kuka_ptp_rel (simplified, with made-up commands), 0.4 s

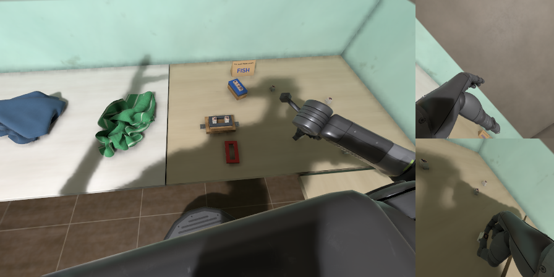R joints -6 64 -11 127 23 -105 106, 310 -442 845, -1 0 -100, 27 -96 0, 5, tips 18 32 106, 18 60 108, 7 44 63, -10 42 57, -22 41 52. L joints 14 47 30 135 77 -52 89, 397 268 1281, 40 -91 8, -91 -40 -11, 96, tips 15 12 123, 21 -106 124, 4 -106 125, -13 -107 122, -28 -104 102. Torso joints 309. Base. Head -14 57. Camera 71 -18 1385, 50 -13 -86, -25 -97 1

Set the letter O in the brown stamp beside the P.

R: PTP_REL {A1 11.97, A2 -3.03, A3 -6.51, A4 3.65, A5 0.05, A6 -4.87, A7 -8.05}
R: GRIP(0.0)
R: SET_little({little_x -0.4, little_y 1.3, little_z -1.2})
